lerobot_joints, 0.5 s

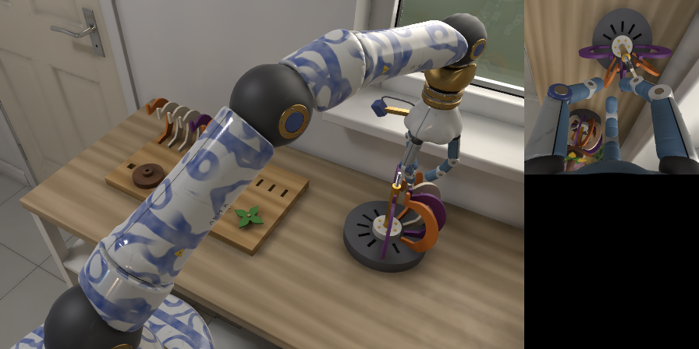R joints 20 47 -8 52 6 84 -9, 597 -235 229, -4 2 -100, 96 -29 -4, 25, tips 0 -21 146, 17 10 146, -18 10 147. Torso joints 572. Base. Camera -86 -338 816, 62 39 -68, 52 -85 -2
{"j1.pos": 20.1, "j2.pos": 47.2, "j3.pos": -7.7, "j4.pos": 51.9, "j5.pos": 5.7, "j6.pos": 83.7, "j7.pos": -9.4, "grip.pos": 17, "thumb_x.pos": 0.0, "thumb_y.pos": -20.7, "thumb_z.pos": 146.4, "index_x.pos": 17.2, "index_y.pos": 10.3, "index_z.pos": 146.4, "middle_x.pos": -17.6, "middle_y.pos": 10.1, "middle_z.pos": 146.6, "t1.pos": 572.1, "forward.pos": 0.0, "left.pos": 0.0, "turn_left.pos": 0.0}

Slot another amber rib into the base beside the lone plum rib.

{"j1.pos": 20.2, "j2.pos": 47.4, "j3.pos": -7.7, "j4.pos": 51.6, "j5.pos": 5.7, "j6.pos": 83.8, "j7.pos": -9.5, "grip.pos": 17, "thumb_x.pos": 0.0, "thumb_y.pos": -20.9, "thumb_z.pos": 146.6, "index_x.pos": 17.3, "index_y.pos": 10.4, "index_z.pos": 146.1, "middle_x.pos": -17.8, "middle_y.pos": 10.0, "middle_z.pos": 146.6, "t1.pos": 572.1, "forward.pos": -0.5, "left.pos": 96.0, "turn_left.pos": -0.1}
